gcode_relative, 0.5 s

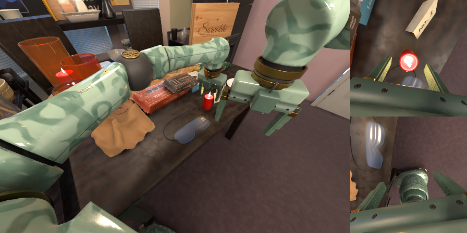R 471 -51 203, 0 0 -100, 0 -100 0, 110. L 723 62 87, 18 -7 -98, -30 -95 1, 75. Camera 225 31 432, 63 27 -73, 39 -92 0

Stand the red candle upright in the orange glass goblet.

T1 G91 G1 X0.0 Y-0.1 Z0.0
T2 G91 G1 X4.5 Y-2.4 Z-22.6
